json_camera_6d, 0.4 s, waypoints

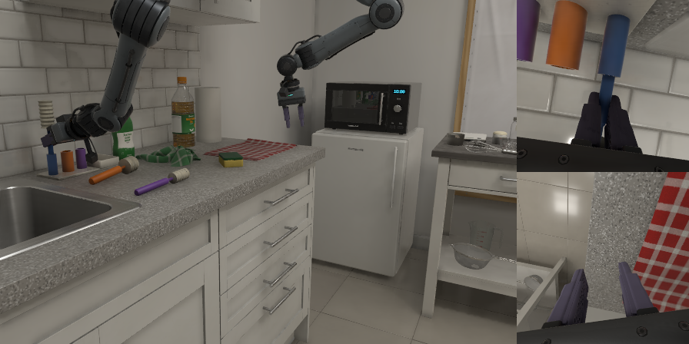R 133 -177 1537, 16 93 33, -98 9 20, 40. L -594 -88 1206, -82 22 52, -49 20 -85, 12. Base. Camera 1220, 1 -97 -24
{"right": {"position": [0.133, -0.177, 1.537], "rotation": [-0.155, 0.350, -0.924, -0.975, 0.094, 0.199], "gripper": 0.040}, "left": {"position": [-0.594, -0.088, 1.206], "rotation": [0.293, 0.954, 0.060, -0.487, 0.203, -0.850], "gripper": 0.012}, "base": [0.000, 0.000, 0.000]}

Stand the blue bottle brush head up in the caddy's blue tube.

{"right": {"position": [0.133, -0.177, 1.537], "rotation": [-0.155, 0.350, -0.924, -0.975, 0.094, 0.199], "gripper": 0.040}, "left": {"position": [-0.594, -0.088, 1.206], "rotation": [0.294, 0.954, 0.060, -0.487, 0.203, -0.850], "gripper": 0.030}, "base": [0.000, 0.000, 0.000]}
